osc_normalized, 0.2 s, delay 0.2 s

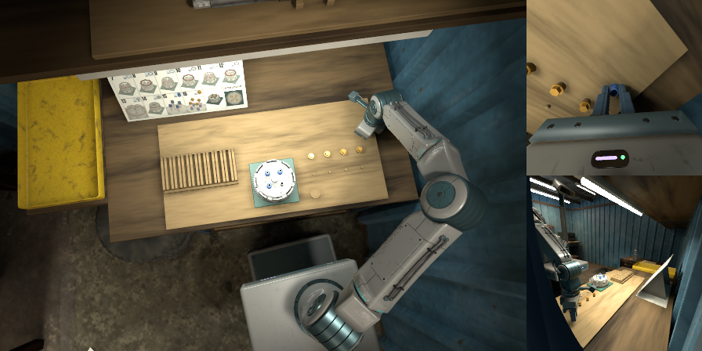R 561 -290 37, 0 0 -100, 64 -77 0, 15. Base. Camera 284 122 1128, 18 -5 -98, -23 -97 0

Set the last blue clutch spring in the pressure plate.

[-0.080, 0.229, 0.128, 0.000, 0.000, 0.000, 0.78, 0.000, 0.000, 0.000]
